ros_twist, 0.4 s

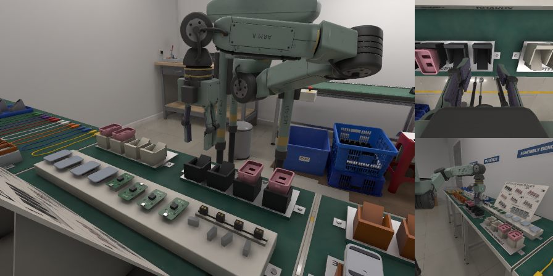R 574 -72 83, 1 0 -100, -22 -98 0, 55. Base. Camera 1068 118 309, -87 -29 -39, -32 95 1

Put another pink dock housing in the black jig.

twist: {linear: {x: -0.064, y: -0.278, z: -0.002}, angular: {x: 0.00, y: 0.01, z: 0.00}}
gripper: {position: 0.055}
cmd_vel: {linear: {x: 0.000, y: 0.000}, angular: {z: 0.000}}
